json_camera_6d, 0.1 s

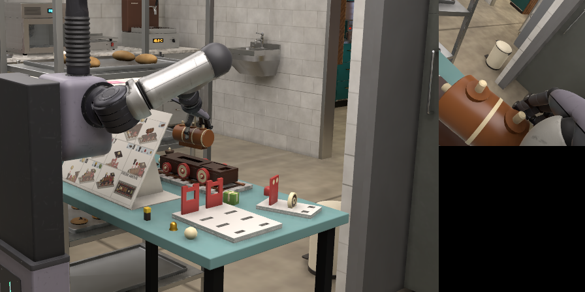R -83 -36 2165, -20 91 37, 66 -15 73, 50, tips 13 11 104, 17 74 105, 3 74 105, -11 74 102. Base. Camera 615, 2 -97 -22
{"arm": {"position": [-0.083, -0.036, 2.165], "rotation": [-0.720, -0.392, 0.573, 0.665, -0.152, 0.731], "gripper": 0.050, "thumb": [0.013, 0.011, 0.104], "index": [0.017, 0.074, 0.105], "middle": [0.003, 0.074, 0.105], "ring": [-0.011, 0.074, 0.102]}, "base": [0.000, 0.000, 0.000]}

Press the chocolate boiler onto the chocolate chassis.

{"arm": {"position": [-0.092, -0.014, 2.213], "rotation": [-0.685, -0.401, 0.608, 0.705, -0.155, 0.692], "gripper": 0.035, "thumb": [0.014, 0.029, 0.101], "index": [0.017, 0.061, 0.105], "middle": [0.003, 0.069, 0.105], "ring": [-0.011, 0.073, 0.102]}, "base": [0.000, 0.000, 0.000]}
